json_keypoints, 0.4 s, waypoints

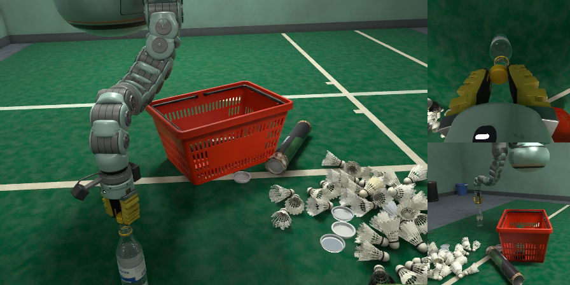R 433 -332 260, 0 0 -100, -99 -11 0, 25. Camera 1049 -671 783, -61 64 -46, 74 68 -3
{"arm": {"points": [433.0, -332.2, 379.9, 455.6, -329.6, 259.9, 411.0, -334.7, 259.8]}}

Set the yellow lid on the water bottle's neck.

{"arm": {"points": [429.7, -328.8, 367.9, 443.2, -327.5, 247.9, 416.8, -330.5, 247.9]}}
